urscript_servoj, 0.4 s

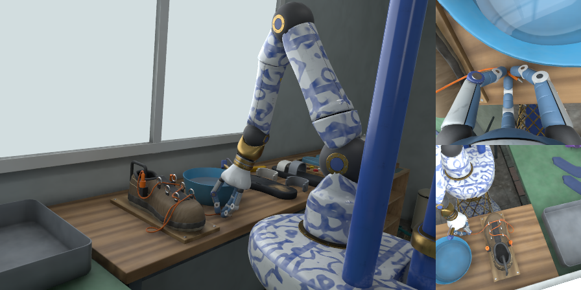R joints -5 26 -20 137 72 24 58, 416 -18 17, 22 20 -95, -71 -64 -30, 10, tips 0 -12 147, 12 6 146, -12 6 146. Torso joints 500. Base. Camera -271 763 431, 67 -72 -20, -71 -69 9
servoj([-0.0927, 0.4492, -0.3462, 2.3931, 1.2488, 0.4157, 1.0136])
rq_move(238)
set_thumb([0.000, -0.012, 0.147])
set_index([0.012, 0.006, 0.146])
set_middle([-0.012, 0.006, 0.146])
set_torso([0.500])
set_base([0.000, 0.000, 0.0000])

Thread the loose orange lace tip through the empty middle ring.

servoj([-0.0885, 0.4543, -0.3413, 2.3913, 1.2572, 0.4160, 1.0028])
rq_move(253)
set_thumb([0.000, -0.003, 0.146])
set_index([0.011, 0.006, 0.146])
set_middle([-0.011, 0.006, 0.146])
set_base([0.000, 0.000, 0.0001])
